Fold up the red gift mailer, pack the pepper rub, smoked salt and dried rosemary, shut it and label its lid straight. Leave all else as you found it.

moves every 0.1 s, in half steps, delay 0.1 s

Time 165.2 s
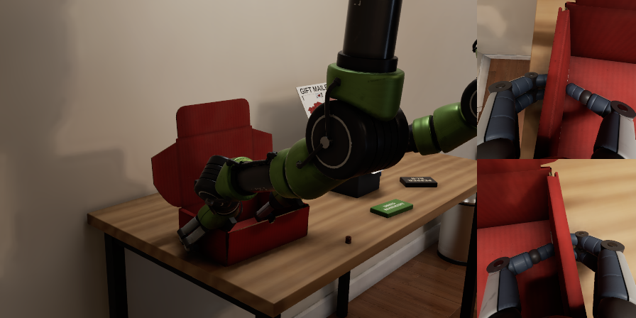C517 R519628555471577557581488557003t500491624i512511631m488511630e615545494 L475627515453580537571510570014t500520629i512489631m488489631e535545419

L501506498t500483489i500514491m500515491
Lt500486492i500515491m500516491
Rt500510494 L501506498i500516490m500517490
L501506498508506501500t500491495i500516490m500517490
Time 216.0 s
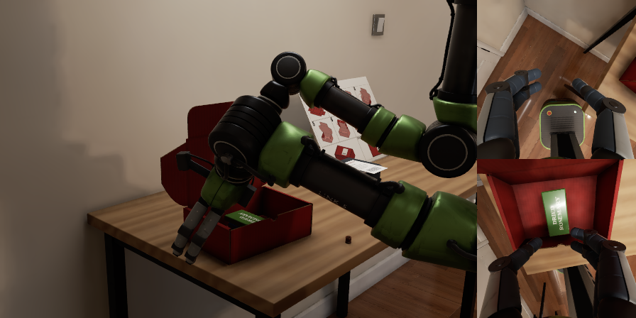C517 R508593522497599510578496562044t500469645i512530647m488530647e598567494 L480593442456589516533499595046t500533645i512469646m488470646e576567385

Lt500500501i500500501m500499501 B503504474
B505506462
Lt500503501 B507508451
Li500499500m500499500 B509509441
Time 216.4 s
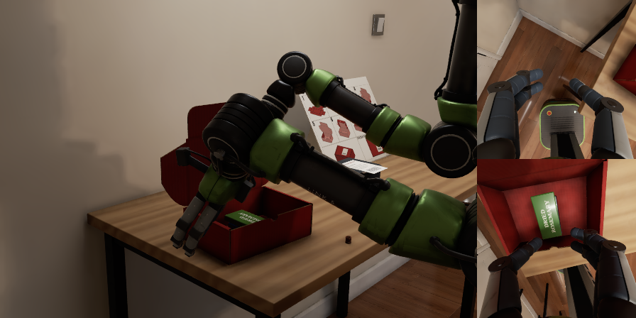C517 R513593528497599510582496557044t500469645i512530647m488530647e600567493 L479593449457589519539500592042t500530645i512471647m488471647e570567386

B510510433
B511511427
R503498499 B511512424
B511512424
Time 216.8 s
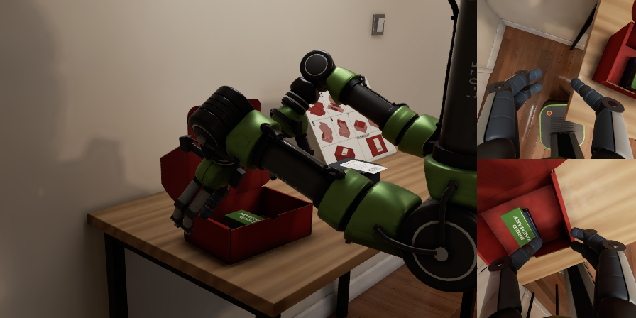C517 R528593541499599511592496540044t500469645i512530647m488530647e606567490 L479593471462589526556499583044t500531646i512470647m488470647e556567391

B511512425
B510511429
B509510435
B508509443
